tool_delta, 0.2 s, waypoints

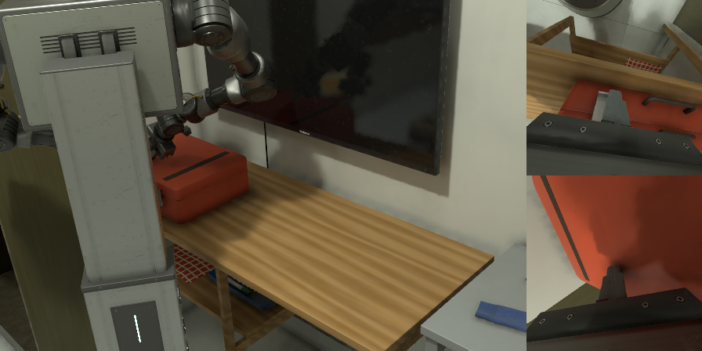R -427 828 1879, -45 76 47, 53 66 -54, 0. L -427 891 1681, 30 90 30, -69 0 72, 0. Base. Camera 1727, -3 44 90, 100 7 0

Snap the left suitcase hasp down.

R500504506499500500500 L505532487500500500500 B500500500
